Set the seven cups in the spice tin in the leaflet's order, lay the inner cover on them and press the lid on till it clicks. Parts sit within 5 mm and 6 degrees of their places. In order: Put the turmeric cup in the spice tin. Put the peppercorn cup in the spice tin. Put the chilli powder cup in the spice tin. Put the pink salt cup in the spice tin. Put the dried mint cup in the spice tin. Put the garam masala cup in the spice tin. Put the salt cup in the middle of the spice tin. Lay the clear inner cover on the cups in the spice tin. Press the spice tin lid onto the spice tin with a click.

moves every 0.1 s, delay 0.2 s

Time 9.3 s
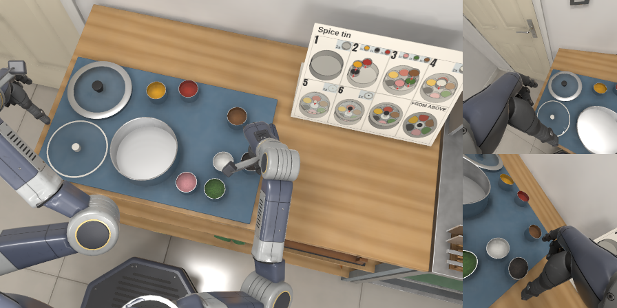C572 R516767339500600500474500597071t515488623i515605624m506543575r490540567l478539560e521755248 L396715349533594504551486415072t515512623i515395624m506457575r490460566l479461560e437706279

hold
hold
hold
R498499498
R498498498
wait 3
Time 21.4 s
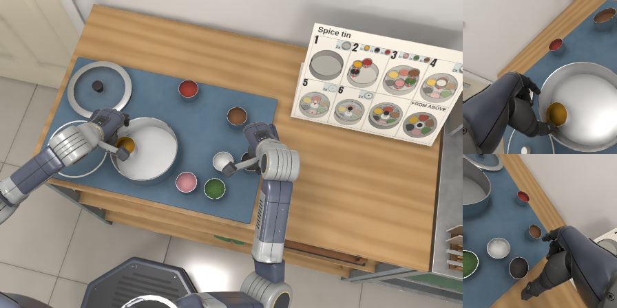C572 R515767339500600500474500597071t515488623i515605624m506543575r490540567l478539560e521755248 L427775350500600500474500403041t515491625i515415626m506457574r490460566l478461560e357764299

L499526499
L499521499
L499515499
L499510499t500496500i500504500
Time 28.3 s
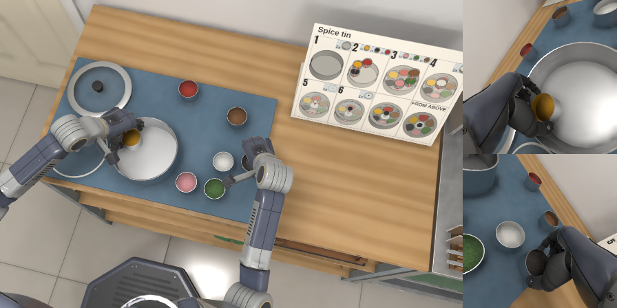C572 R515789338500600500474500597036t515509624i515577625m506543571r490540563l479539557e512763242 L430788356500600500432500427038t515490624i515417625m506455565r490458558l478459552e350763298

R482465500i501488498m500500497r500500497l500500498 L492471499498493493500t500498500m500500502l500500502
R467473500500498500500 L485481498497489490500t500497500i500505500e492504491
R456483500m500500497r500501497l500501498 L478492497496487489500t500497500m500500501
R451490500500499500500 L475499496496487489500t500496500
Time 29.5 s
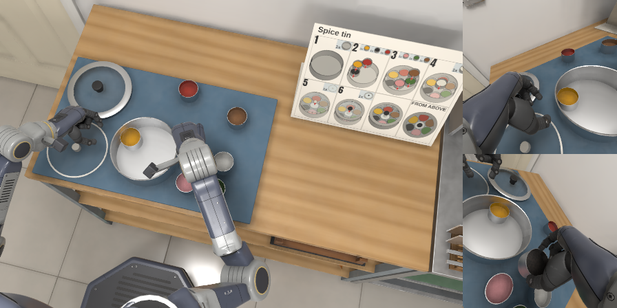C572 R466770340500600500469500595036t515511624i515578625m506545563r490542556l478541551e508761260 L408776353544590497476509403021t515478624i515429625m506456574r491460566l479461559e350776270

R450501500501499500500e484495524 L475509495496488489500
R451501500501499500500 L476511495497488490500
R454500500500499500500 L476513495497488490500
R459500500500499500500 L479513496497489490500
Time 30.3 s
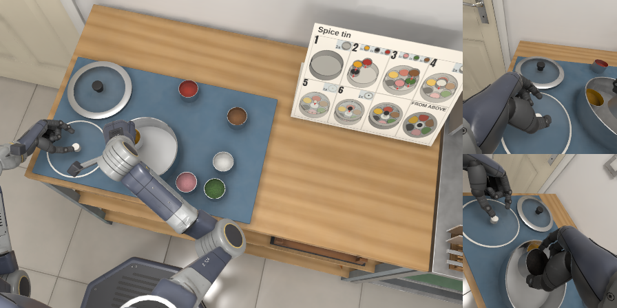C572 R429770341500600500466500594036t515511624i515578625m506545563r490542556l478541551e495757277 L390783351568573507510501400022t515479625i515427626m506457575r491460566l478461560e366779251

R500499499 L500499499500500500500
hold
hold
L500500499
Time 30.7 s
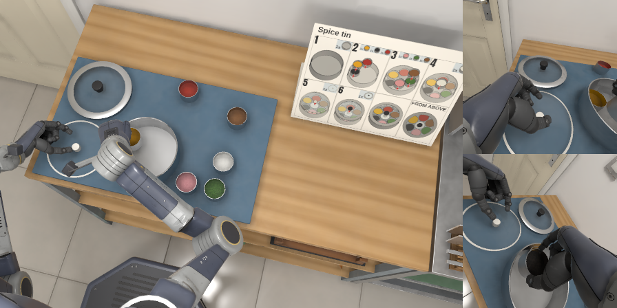C572 R427770341500600500466500594036t515511624i515578625m506545563r490542556l478541551e494756278 L389784351569572508512500401022t515479625i515427626m506457575r491460566l478461560e367779250

R501500498
hold
R501499499
R501499499
hold
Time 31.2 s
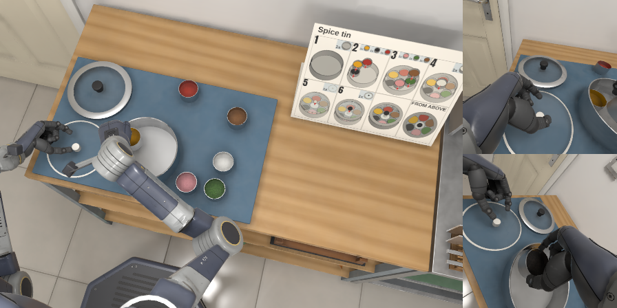C572 R427771341500600500466500594036t515511624i515578625m506545563r490542556l478541551e494757278 L389784351569572508512500401022t515479625i515427626m506457575r491460566l478461560e367779250

hold
R499506499
R498514500
R499523500e501508490
R500530499e502510486
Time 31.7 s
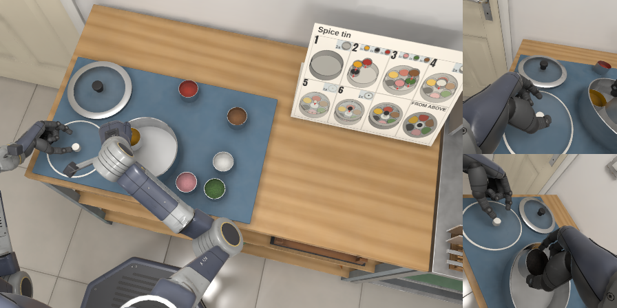C572 R427774341500600500466500594036t515511624i515578625m506545563r490542556l478541551e494758277 L389784351569572508512500401022t515479625i515427626m506457575r491460566l478461560e367779250

R499529500
R497523501
R498518501
R499513500t501510500i501491499
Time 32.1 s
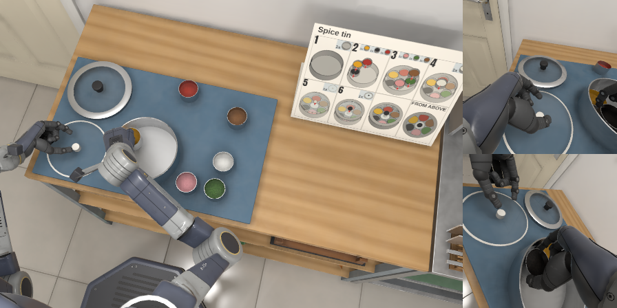C572 R426786342500600500466500594036t515511624i515578625m506545563r490542556l478541551e493762271 L389784351569572508512500401022t515479625i515427626m506457575r491460566l478461560e367779250

R500506499t500503500i500497500
R500501499t500499500i500501500
Rt500498500i500502500
R501500499t500498500i500502500
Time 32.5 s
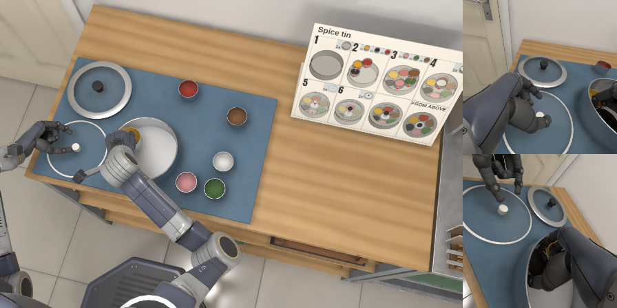C572 R426790342500600500466500594038t515509625i515579626m506545563r490542556l478541551e493763270 L389784351569572508512500401022t515479625i515427626m506457575r491460566l478461560e367779250

hold
R500500499
Rt500502500i500503500m500499502r500499502l500499501
Rm500498506r500499504l500499503
Rm500499506
R500499499i500502500r500500503
R500498499l500500502
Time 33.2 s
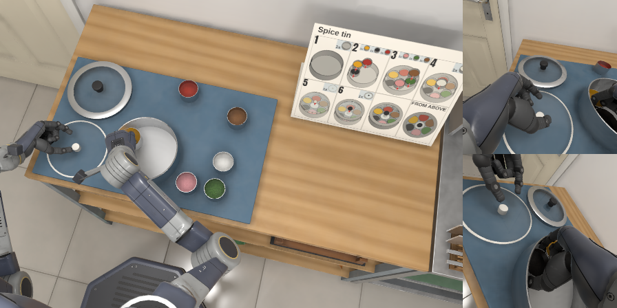C572 R426790342500600500466500594039t515509625i515582626m506544566r490541559l478540553e493763270 L389784351569572508512500401022t515479625i515427626m506457575r491460566l478461560e367779250

R500493499500499500500i500502500m500500501r500500502
R500485499t500497500i500506500m500500502l501499502
R500472499501499499500i500505500m500500503r500499503l501499503
R502464501501499498500i500503500m500500504r500499503l501499503
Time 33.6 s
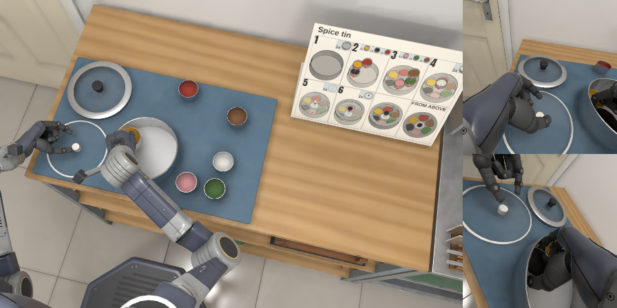C572 R426788342500600500466500594039t515509625i515584626m506544569r490541561l478540555e493762271 L389784351569572508512500401022t515479625i515427626m506457575r491460566l479461560e367779250

R512472514502497495500r500499503
R522485528504495492500l500500502e511480517
R529495535504495492500m500500501
R532500537504495493500i500499500r500500501
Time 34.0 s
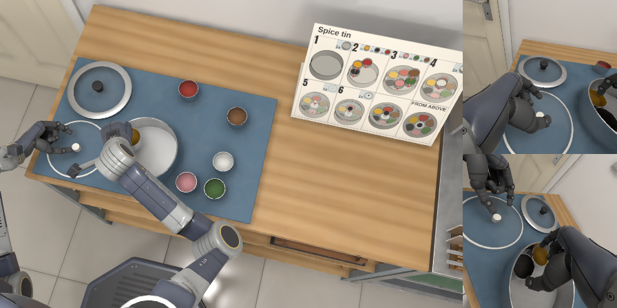C572 R430776347505600503462499593044t515506625i515588626m506544573r490540565l479539558e496755279 L389784351569572508512500401022t515479625i515427626m506457575r491460566l478461560e367779250

R532501538505495493500
R532500538505495492500
R532501537504495492500
R531502537504495493500e506484510
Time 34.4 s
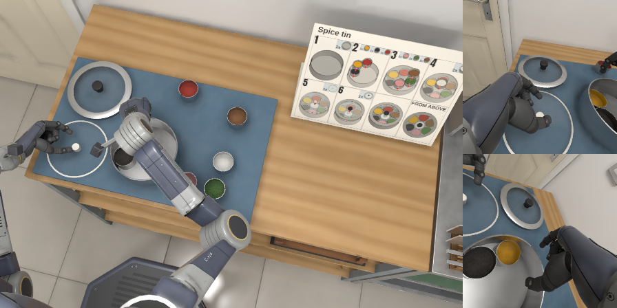C572 R444776364517598510455499589044t515506625i515587626m506544574r490540566l479539559e499749283 L389784351569572508512500401022t515479625i515427626m506457575r491460566l478461560e367779250

R531502537505495493500e504484510
R531502537505496493500e500485510
R529503534505496493500e497486511
R526503530504496493500
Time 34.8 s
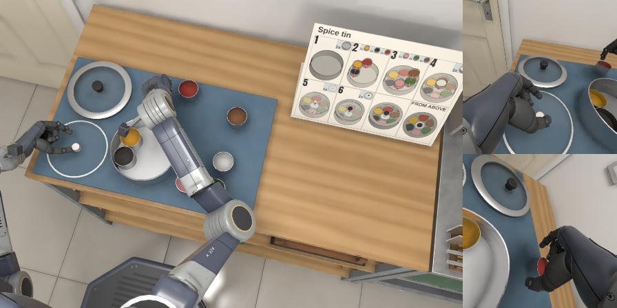C572 R457776379526595516449499586044t515506625i515587626m506544574r490540566l479539559e501744286 L389784351569572508512500401022t515479625i515427626m506457575r491460566l478461560e367779250

R518502522503497495500
R510501513503498497500
R504500505
hold
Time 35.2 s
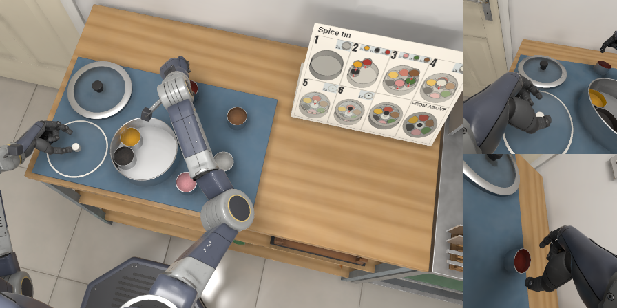C572 R469778394534591523444500583044t515506625i515587626m506544574r490540566l479539559e499738291 L389784351569572508512500401022t515479625i515427626m506457575r491460566l478461560e367778250

R500499498
hold
hold
R499506498
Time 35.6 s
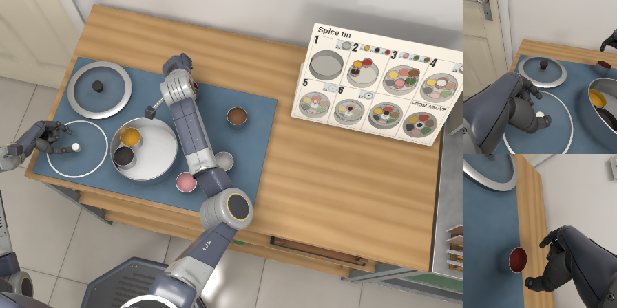C572 R470778395535591524443499582044t515506625i515587626m506544574r490540566l479539559e499738291 L389784351569572508512500401022t515479625i515427626m506457575r491460566l478461560e367778250

R499513498
R499520498
R500524499
R500520498
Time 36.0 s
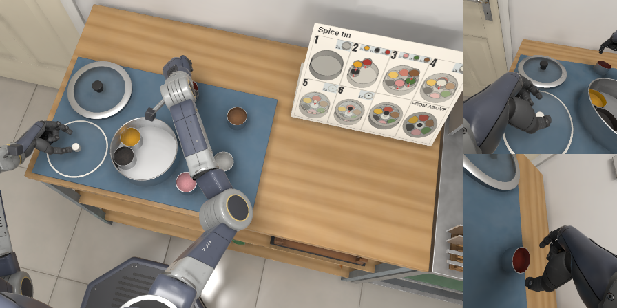C572 R470782395535591524443499582044t515506625i515587626m506544574r490540566l479539559e498740290 L389784351569572508512500401022t515479625i515427626m506457575r491460566l478461560e367778250

R500512498t500503500i500497500
R500507499t500511500i500490500
R500504499i500489500
R499501499t500501500i500500499
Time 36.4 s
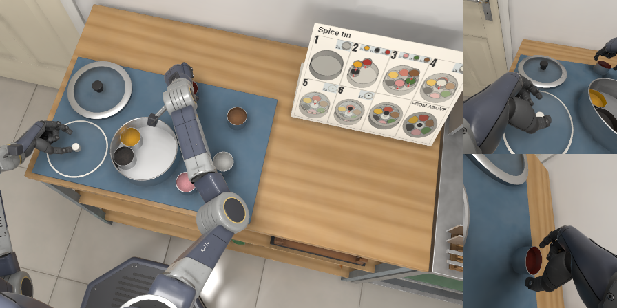C572 R470789394535591524443500582043t515507625i515586626m506544574r490540566l479539559e497742289 L389784351569572508512500401022t515479625i515427626m506457575r491460566l478461560e367778250

Rt500502500i501498500m500500499r500500499l500500499
Rt501507499i501493499m500500497r500500497l501500497
R500500499t501509499i501490499
R500499499t501512499i501488499m500500497r500500497
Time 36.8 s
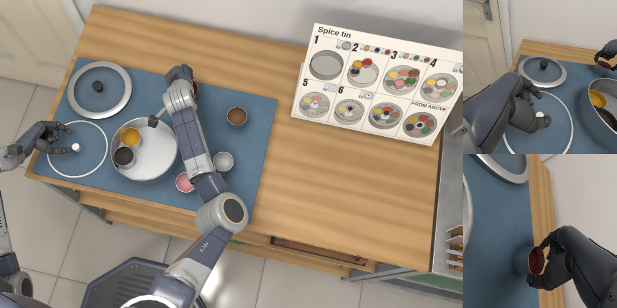C572 R470791395535591524443500582036t515511625i515582625m506544574r490540566l478539559e496743289 L389784351569572508512500401022t515479625i515427626m506457575r491460566l478461560e367778250

R500493498t501513499i501488499m500500497r500500497l501500498
R500485498500499500500m500500497l501500498
R500471499500497500500m500500497r500500497l500500498
R499461496500494500500m500500497r500500497l500500498e511485504
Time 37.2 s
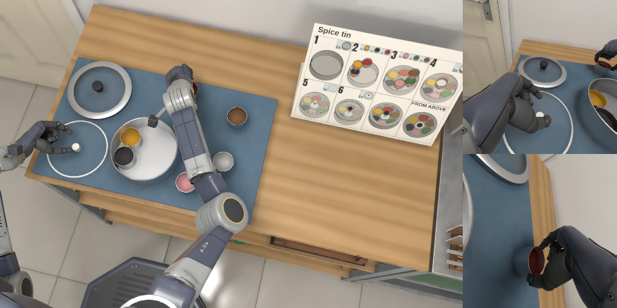C572 R470790394535591524443500582034t515513624i515580625m506544570r490540562l479539556e496742289 L389784351569572508512500401022t515479625i515427626m506457575r491460566l478461560e367778250

R492464485500489500500
R484473474500485500500m500500497r500501498l500501498
R478482465500483500500
R475488459499483500500
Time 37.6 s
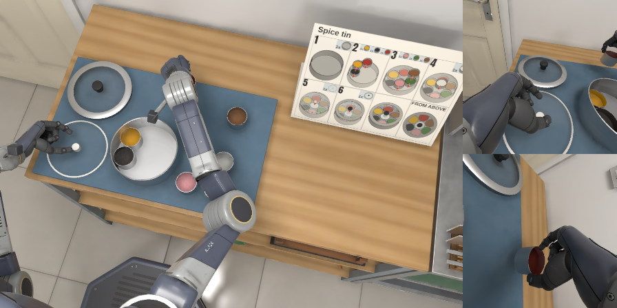C572 R467775391531590529433500574034t515513625i515580625m506544566r490540559l479539553e503739288 L389784351569572508512500401022t515479625i515427626m506457575r491460566l478461560e367778250

R473494457499483500500m500501498r499501498l500501499e512510485
R472497457499482500500
R474499460499483501500
R476501464499485501500r500502499l500501499
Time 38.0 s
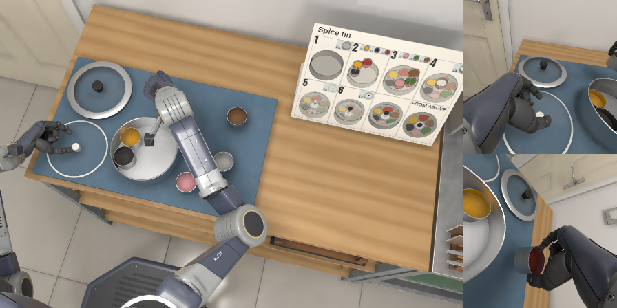C572 R455770373523590536416500554034t515513625i515580625m506545563r490541557l479541552e509744280 L389784351569572508512500401022t515479625i515427626m506457575r491460566l478461560e367779250

R483502473499489500500
R490501483500493500500
R495500492
hold
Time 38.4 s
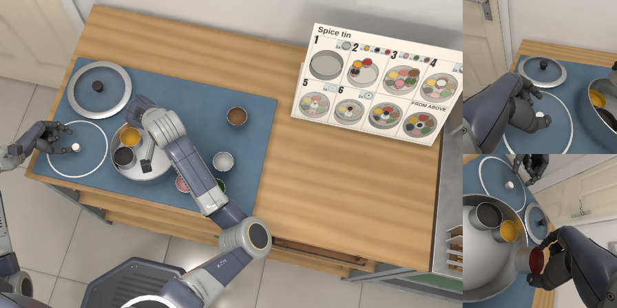C572 R447770361516591539407500537034t515513625i515580625m506545563r490543556l478542551e509747277 L389784351569572508512500401022t515479625i515427626m506457575r491460566l478461560e367779250

R499500499499500500500
hold
R500500499
R501506499
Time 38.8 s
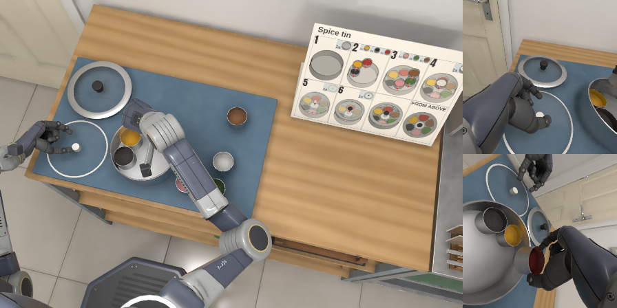C572 R445771359514591539406500535034t515513625i515580625m506545563r490543556l478542551e509748276 L389784351569572508512500401022t515479625i515427626m506457575r491460566l478461560e367779250

R501514500
R500523500e498508493
R499529499e497510491
R498528500e495510493
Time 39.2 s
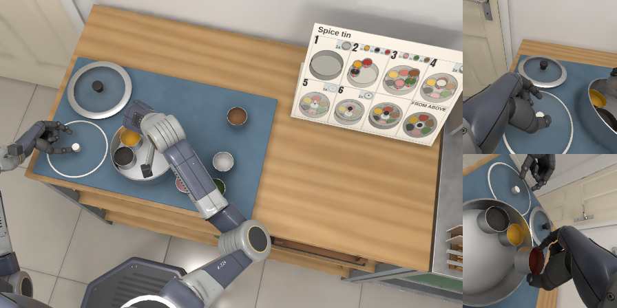C572 R446774359514591539406500535034t515513625i515580625m506545563r490543556l478542551e509749275 L389784351569572508512500401022t515479625i515427626m506457575r491460566l478461560e367779250

R497524501e495508496
R498518501
R499513499t501509499i501491499
R500506499t500503500i500497500
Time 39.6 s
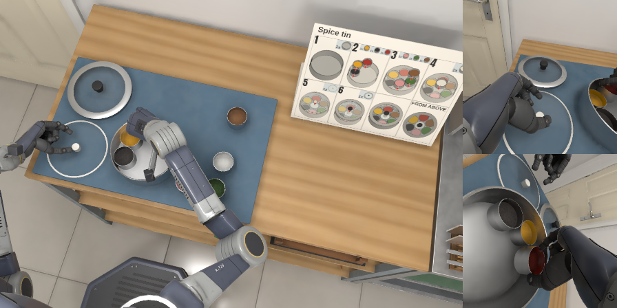C572 R445787360514591539406500535034t515513625i515580625m506545563r490543556l478542551e507754272 L389784351569572508512500401022t515479625i515427626m506457575r491460566l478461560e367779250

Rt500499500i500501500
Rt500498500i500502500
R500500499t500498500i500502500
hold
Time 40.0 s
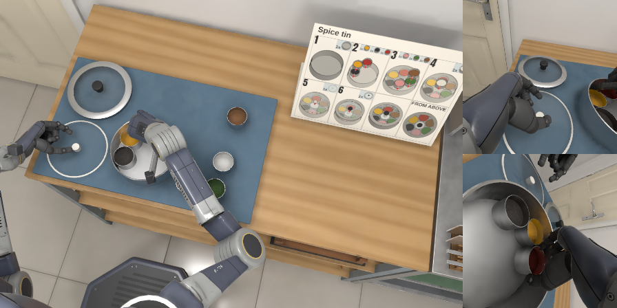C572 R445790360514591539406500535036t515512625i515582625m506545563r490543556l478542551e506755271 L389784351569572508512500401022t515479625i515427626m506457575r491460566l478461560e367779250

hold
Rm500499504r500499502l500499501
Rm500498507r500498506l501498505
Rm500498507r500499504l500498504
Rm500500506r500497504l501498504
R500499499m500501505r500498504l501499505
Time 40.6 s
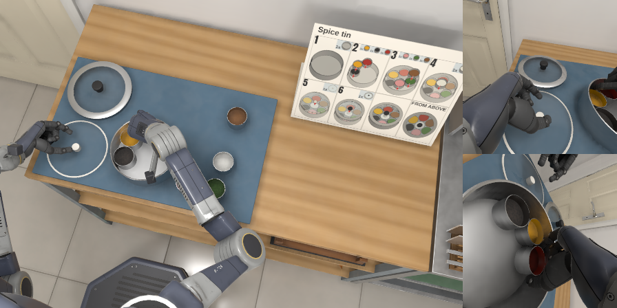C572 R445790360514591539406500535038t515510625i515583625m506544566r490542558l478541552e506755271 L389784351569572508512500401022t515479625i515427626m506457575r491460566l478461560e367779250

R500493499
R500485499t500496500i500504500m500500502
R500472499499499500500r500500502
R502463497497498501500
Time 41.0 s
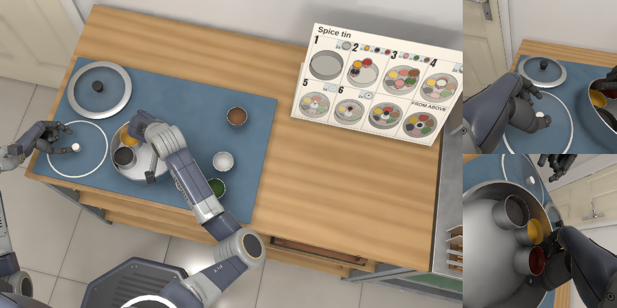C572 R445789360514591539406500535038t515510625i515583625m506544573r490539564l479539558e506754272 L389784351569572508512500401022t515479625i515427626m506457575r491460566l478461560e367779250

R511471484493496502500r500501501
R522485470489493502500r500501501
R529495463488492503500
R531500460487492503500e518500479
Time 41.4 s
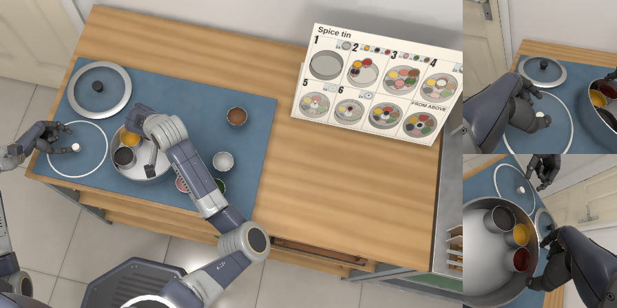C572 R447776357512593535405500532043t515507625i515587625m506544574r490539565l479539559e510750274 L389784351569572508512500401022t515479625i515427626m506457575r491460566l478461560e367779250

R531502459486492503500e516500479
R530503459487492502500e513501479
R528504461487493502500e511502480
R525504466488493502500e509501483
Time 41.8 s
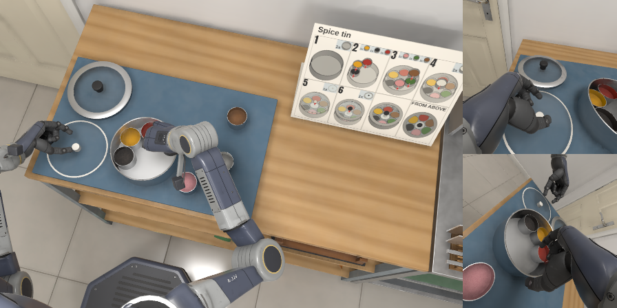C572 R459776340504598518402501520044t515506625i515587625m506544574r490540566l479539559e517750265 L389784351569572508512500401022t515479625i515427626m506457575r491460566l478461560e367779250

R518504475491495502500e506500489
R511503484494497501500
R505501492
hold
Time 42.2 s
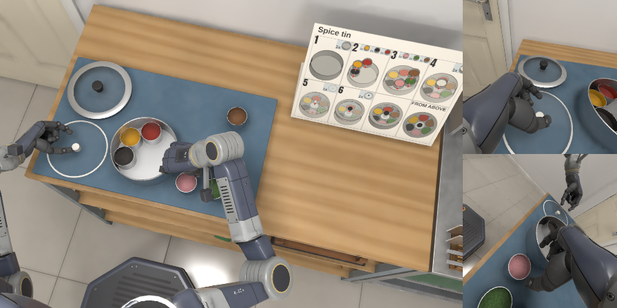C572 R470777325500600503400499510044t515506625i515587625m506544574r490540566l479539559e521751257 L389784351569572508512500401022t515479625i515427626m506457575r491460566l478461560e367779250

hold
hold
hold
R500506499
R499514499
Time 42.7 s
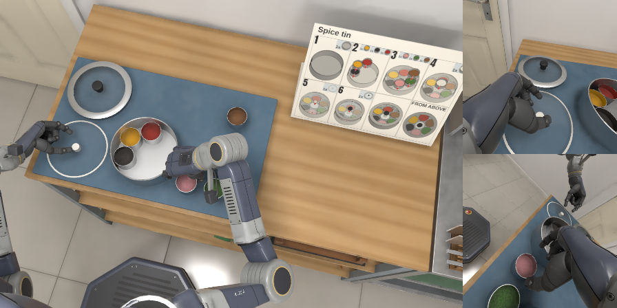C572 R471778323500600500400500509044t515506625i515587625m506544574r490540566l479539559e521751256 L389784351569572508512500401022t515479625i515427626m506457575r491460566l478461560e367779250

R499522499
R499525499
R499520499
R500513500t500503500i500496500
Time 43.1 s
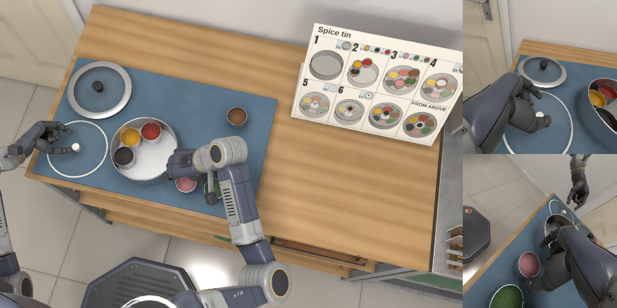C572 R471784323500600500400500509044t515506625i515587625m506544574r490540566l479539559e520753255 L389784351569572508512500401022t515479625i515427626m506457575r491460566l478461560e367779250

R500508499t500511500i500488500
R499504499i500489500
Rt500509500i500495500
R500500499t500501500
